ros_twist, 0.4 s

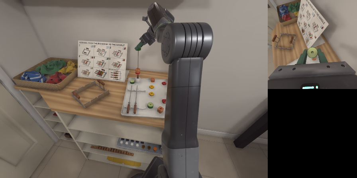R 503 518 409, -10 66 -74, 99 16 0, 36. Base. Head 40 39. Camera -103 57 673, 60 49 -63, 64 -77 0

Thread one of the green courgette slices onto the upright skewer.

twist: {linear: {x: 0.001, y: 0.001, z: -0.133}, angular: {x: 0.00, y: 0.00, z: 0.00}}
gripper: {position: 0.026}
cmd_vel: {linear: {x: 0.000, y: 0.000}, angular: {z: 0.000}}
head: {pan: 0.00, tilt: 0.00}
